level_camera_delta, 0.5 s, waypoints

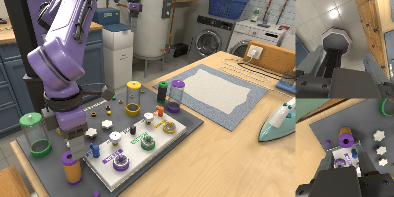R -147 360 311, 0 100 0, -58 0 82, 53. L -61 262 1052, 0 100 0, 22 0 -98, 94. Base. Camera 509, 5 56 83, 100 -8 0

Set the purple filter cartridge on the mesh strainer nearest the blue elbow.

R485554497500500500500 L500500500 B500500500
